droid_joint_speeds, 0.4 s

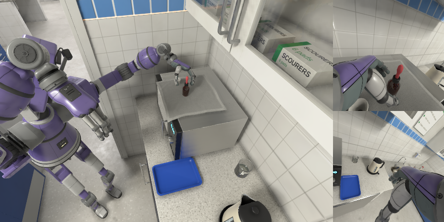R joints 160 12 -80 71 -81 106 -118, 420 18 1456, 0 0 -100, 100 0 0, 96, tips 15 -12 123, 21 106 124, 4 106 125, -13 107 122. L joints 32 83 25 74 96 -74 32, 464 568 1250, 41 -57 -71, -81 -58 0, 67, tips 15 -5 125, 21 -89 126, 4 -86 125, -12 -87 122. Torso joints 480. Camera 774 -155 1857, -35 59 -73, 86 51 0

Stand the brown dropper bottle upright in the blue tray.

[0.00, 0.00, 0.00, 0.00, 0.00, 0.00, 0.00, 0.00, 0.000, 0.000, 0.000, 0.000, 0.000, 0.000, 0.000, 0.000, 0.000, 0.000, 0.000, 0.000, -0.05, -0.11, 0.04, 0.14, -0.11, 0.04, 0.09, 0.43, 0.000, -0.011, 0.000, 0.000, 0.008, 0.000, 0.000, 0.015, 0.000, 0.000, 0.015, 0.000, 0.000]
